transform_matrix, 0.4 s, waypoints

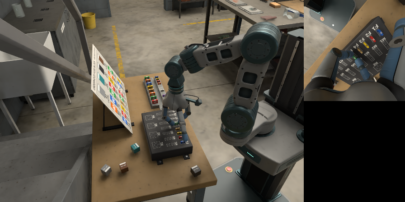R 374 -154 74, 2 6 -100, 96 -27 0, 12, tips 0 -16 157, 125 0 137, 0 16 156, -123 0 138. Base. Camera 760 437 745, -33 -71 -62, -89 46 -5
matrix: 0.273 0.962 0.017 0.374 0.960 -0.274 0.065 -0.154 0.067 -0.002 -0.998 0.074; gripper: 0.012; thumb: 0.000 -0.016 0.157; index: 0.125 0.000 0.137; middle: 0.000 0.016 0.156; ring: -0.123 0.000 0.138
base: 0.000 0.000 0.000

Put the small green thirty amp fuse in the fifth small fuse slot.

matrix: 0.273 0.962 0.018 0.374 0.960 -0.274 0.063 -0.153 0.066 0.000 -0.998 0.065; gripper: 0.000; thumb: 0.000 0.005 0.145; index: 0.126 0.000 0.136; middle: 0.000 -0.018 0.132; ring: -0.126 0.000 0.135
